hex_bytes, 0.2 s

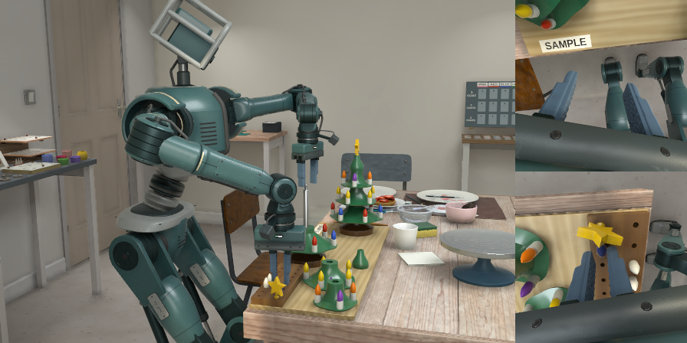R 44 472 1258, 0 100 0, -99 0 15, 16. L 150 351 1778, 0 100 0, -62 0 -79, 55. Base. Camera 535, 0 18 98, 100 2 0

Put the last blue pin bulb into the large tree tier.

7F780A89A800800800DB5800800800800800800801800800800
